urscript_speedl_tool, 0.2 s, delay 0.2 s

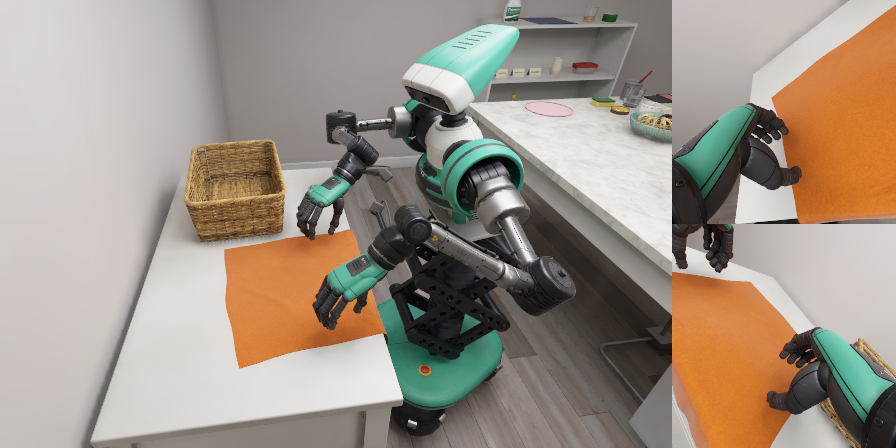R -32 578 818, -19 96 -20, -72 -27 -64, 51, tips 15 13 124, 21 79 125, 4 79 125, -12 80 122, -28 82 109. L 14 582 562, -9 100 -3, 94 9 34, 51, tips 15 -14 125, 21 -79 125, 4 -79 125, -12 -80 122, -27 -82 109. Camera 634, 0 56 83, 100 -1 0

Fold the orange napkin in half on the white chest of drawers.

speedl(in_tool([-0.025, 0.066, 0.025, 0.34, -0.08, 0.61]), a=5) # right
rq_move(121) # right
set_thumb([0.000, 0.000, 0.000]) # right
set_index([0.000, 0.000, 0.000]) # right
set_middle([0.000, 0.000, 0.000]) # right
set_ring([0.000, 0.000, 0.000]) # right
set_little([0.000, 0.000, 0.000]) # right
speedl(in_tool([0.005, -0.044, 0.003, -0.10, 0.01, 0.14]), a=5) # left
rq_move(121) # left
set_thumb([0.000, 0.000, 0.000]) # left
set_index([0.000, 0.000, 0.000]) # left
set_middle([0.000, 0.000, 0.000]) # left
set_ring([0.000, 0.000, 0.000]) # left
set_little([0.000, 0.000, 0.000]) # left
